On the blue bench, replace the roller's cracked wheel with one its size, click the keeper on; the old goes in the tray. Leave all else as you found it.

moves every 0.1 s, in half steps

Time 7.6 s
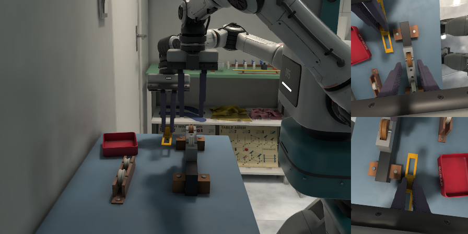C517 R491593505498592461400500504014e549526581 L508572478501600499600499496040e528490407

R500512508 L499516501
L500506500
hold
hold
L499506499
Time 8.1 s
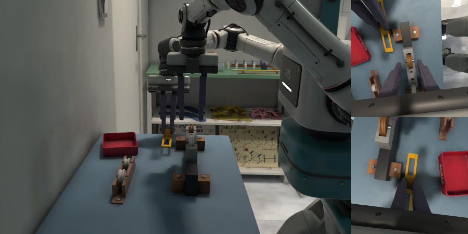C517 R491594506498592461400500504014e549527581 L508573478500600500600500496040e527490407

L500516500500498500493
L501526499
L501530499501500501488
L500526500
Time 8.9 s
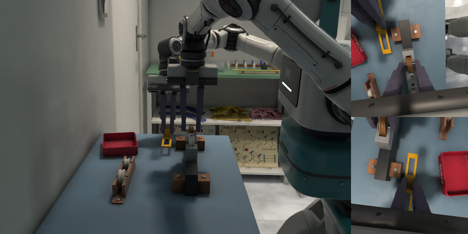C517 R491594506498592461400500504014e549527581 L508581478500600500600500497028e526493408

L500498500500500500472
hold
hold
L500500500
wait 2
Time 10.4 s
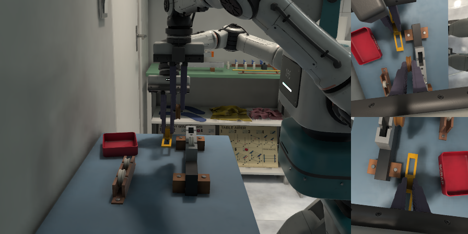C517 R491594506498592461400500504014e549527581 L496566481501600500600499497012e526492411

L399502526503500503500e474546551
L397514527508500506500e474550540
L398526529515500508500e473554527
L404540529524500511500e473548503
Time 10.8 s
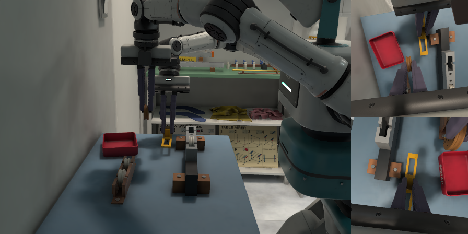C517 R491594506498592461400500504014e549527581 L474570487498600508600502497012e521504420

L410550529531500513500
L420556525532500514500
R500500500 L435558522528500512500
L463548516517500509500
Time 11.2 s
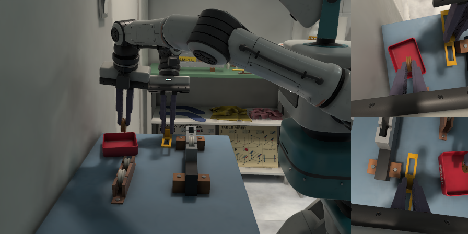C517 R491594506498592461400500504014e549527581 L459582492490595528599511498012e514514416

L483532508507500505500
L494516503
hold
hold
hold
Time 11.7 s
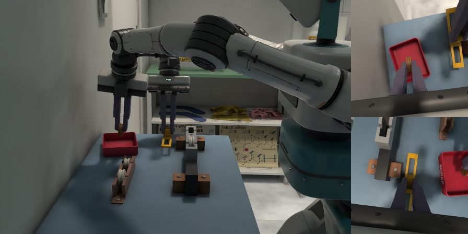C517 R491594506498592461400500504014e549527581 L458585493489595530599512498012e513516415

L500508500
L500518500
L500532500
L501536501
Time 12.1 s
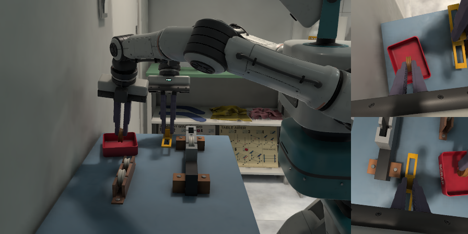C517 R491594506498592461400500504014e549527581 L458590493489595530599512498012e513518415

L503532500
L500520500500500500513
L499510499
hold
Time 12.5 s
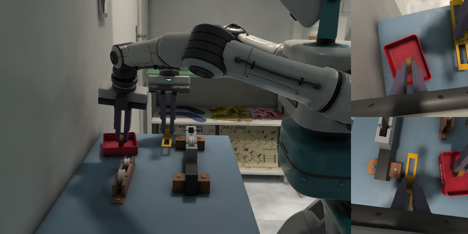C517 R491594506498592461400500504014e549527581 L458594493489595530599512498012e512520415

L500500500
hold
hold
hold
hold
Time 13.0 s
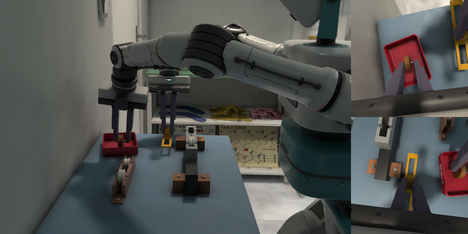C517 R491594506498592461400500504014e549527581 L458594493489595530599512498025e512520415

L500488500
L501472499500500500515
L502450490
L502438473496500498500
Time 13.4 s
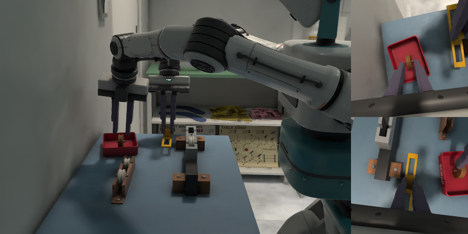C517 R491594506498592461400500504014e549527581 L458586491489595529599512498025e513517414

L509454440492500497500e508462465
L513480411487500495500e508464447
L514496394485500492500e508472438
L516500393485500492500
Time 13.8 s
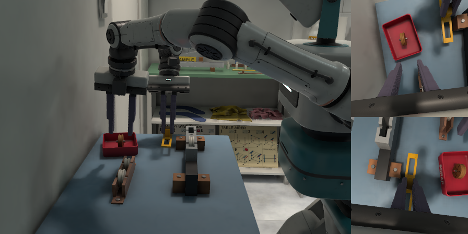C517 R491594506498592461400500504014e549527581 L461582472493598520600508497040e514510403

L516502393483500494500
L514502394483500494500
L515500396483500494500
L515502396483500494500
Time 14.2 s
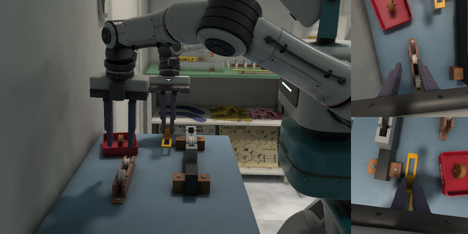C517 R491594506498592461400500504014e549527581 L464582448496600509600504497040e517506390

L514504403486500494500e516488458
L513510417488500492500
L511516447490500495500
L504520475
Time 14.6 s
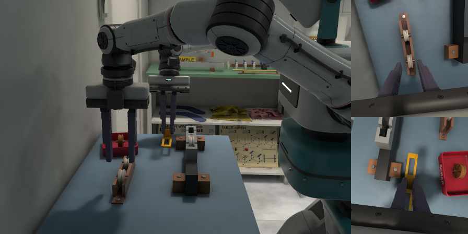C517 R491594506498592461400500504014e549527581 L466585433500600501600500496040e519505381

L500514492
hold
hold
hold
L501508501
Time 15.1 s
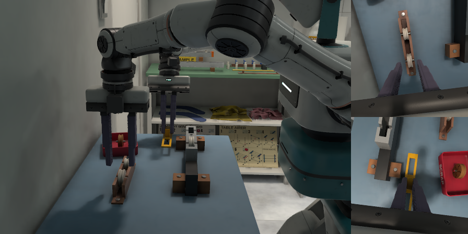C517 R491594506498592461400500504014e549527581 L466586433500600501600500497040e519506381

L501516501500500500493
L501524501
L501528501500500500489
L500526500
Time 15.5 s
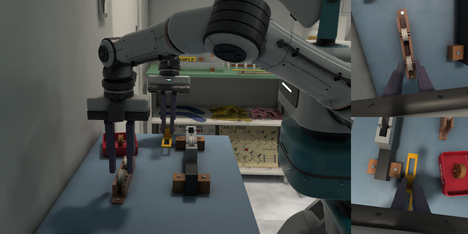C517 R491594506498592461400500504014e549527581 L466592433500600500600500496029e518507381

L499520499
L500510500
hold
hold
L500500500500500500471
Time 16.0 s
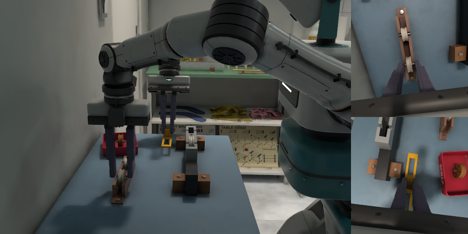C517 R491594506498592461400500504014e549527581 L466593433500600500600500496029e518509381

hold
hold
hold
hold
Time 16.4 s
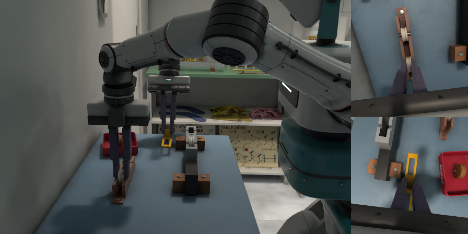C517 R491594506498592461400500504014e549527581 L466594433500600500600500496012e518509381

hold
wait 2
L500486500
L500470500
L500446500
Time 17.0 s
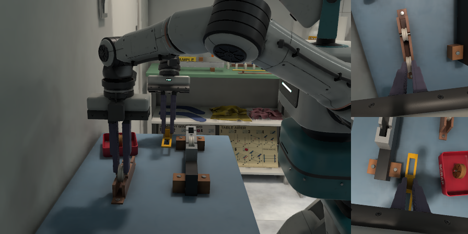C517 R491594506498592461400500504014e549527581 L466589433500600500600500496012e518507381

L503426503
L515412516e519460515
L529410531
L546428550
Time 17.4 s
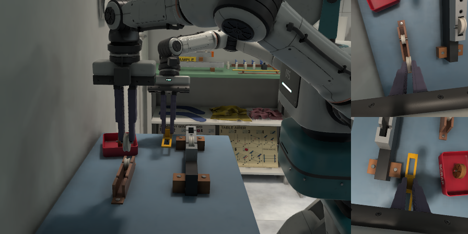C517 R491594506498592461400500504014e549527581 L471570438500600501600500497012e522500383

L561452566
L568476576
L572492581
L572500581e512474543
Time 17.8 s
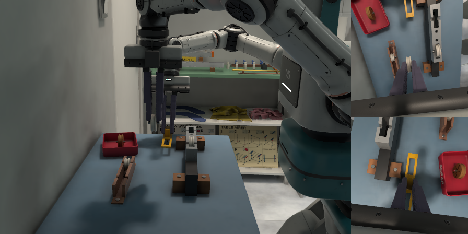C517 R491594506498592461400500504014e549527581 L486566454500600500600500496012e525494390

L573500579
L573498579
L570502579
L565510573
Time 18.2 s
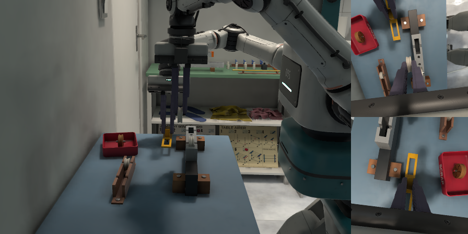C517 R491594506498592461400500504014e549527581 L502566472500600500600500497012e528489401

L554520562
L533528535
L512528513
L501518501
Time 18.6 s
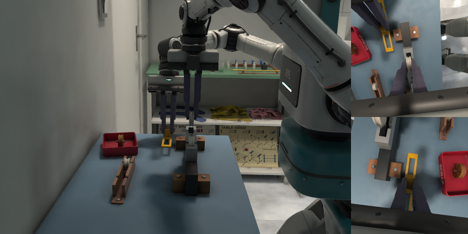C517 R491594506498592461400500504014e549527581 L508572478500600500600500497012e528489407

hold
hold
hold
L499510499e504498504
L499520499
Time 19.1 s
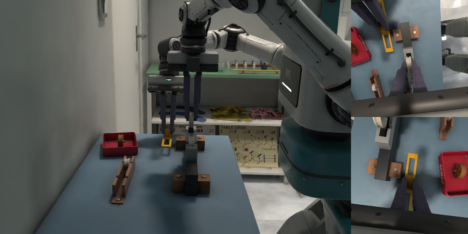C517 R491594506498592461400500504014e549527581 L508573478500600500600500497012e529489407

L500526500
L500530500
L500528500
L500524500
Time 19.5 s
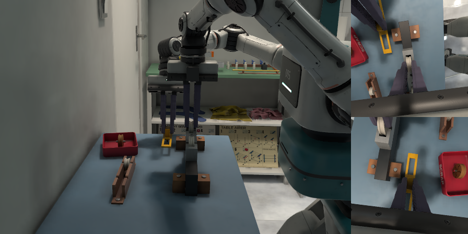C517 R491594506498592461400500504014e549527581 L508579478500600500600500496012e527491408

L500514500
hold
hold
L500500500500500500513
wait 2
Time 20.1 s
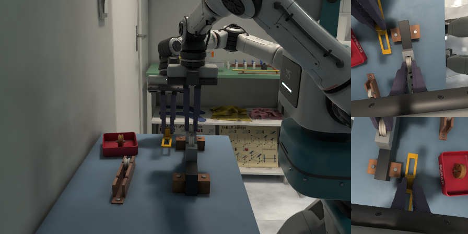C517 R491594506498592461400500504014e549527581 L508581478500600500600500496012e527492408

hold
hold
hold
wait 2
L500488500
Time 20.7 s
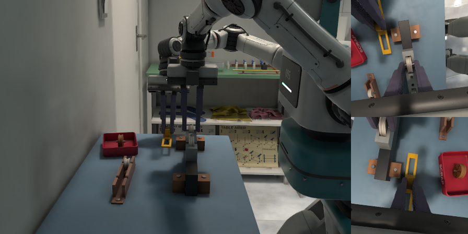C517 R491594506498592461400500504014e549527581 L508581478500600500600500496025e527492408

R501498499 L500472497500500500516
R500490492 L499450490
R499476484 L501438477500500500527
R498454469 L504452445
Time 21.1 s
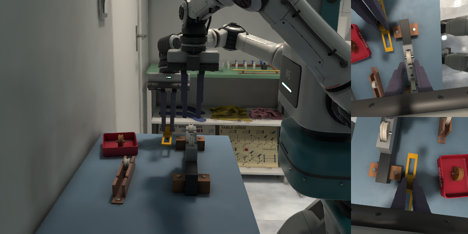C517 R491590503498592461400500504014e548526580 L508570474500600501600500496033e529489405

R499434455e481462474 L505474414499500499536e520480422
R501424445e479454465 L504486401
R504420439e477456461 L505490400500500500509
R516430428e479460460 L505492400
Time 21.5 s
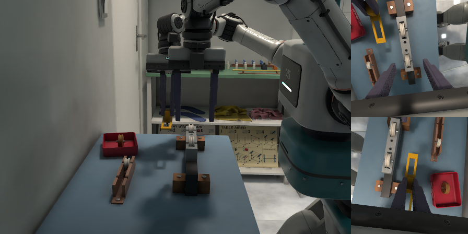C517 R492573491498592461400500504014e544517573 L509567453500600501600500497070e534486385

R531446419e482462460 L505492400497500500510
R546466417e486468464 L505492408
R556486419e487472466 L505492420
R555502424e487478468 L504496442
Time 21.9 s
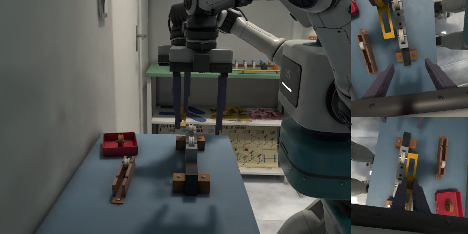C517 R502568472498592461400500504014e540510565 L510565434500600501600500496080e540488367

R548512434e486486470 L503498465
R530522462e488496478 L501498486
R512524486 L499500496
R501516499
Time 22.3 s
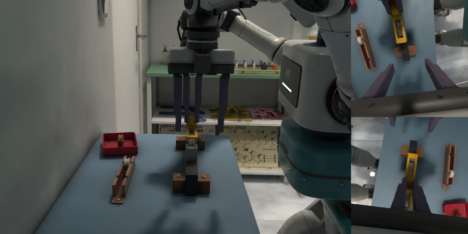C517 R507572465498592461400500504014e538508560 L510565431500600500600500496080e542489363

R500506500 L500500500
hold
hold
R499510501
R499520501
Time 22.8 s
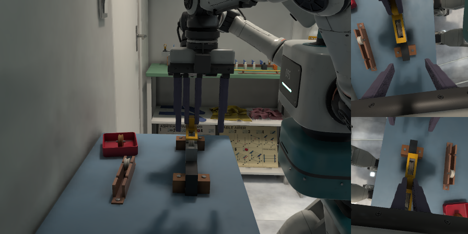C517 R507573465498592461400500504014e538509561 L510565431500600500600500497080e542489363

R500526500
R500530500
R500532500
R500530500
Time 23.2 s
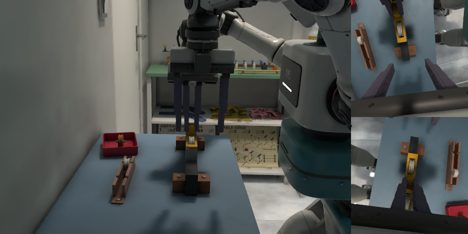C517 R507578465498592460400500504014e537511561 L510564431500600500600500496080e542489363

R500540500
R500548500e494508497 L497502500
hold
R500550500
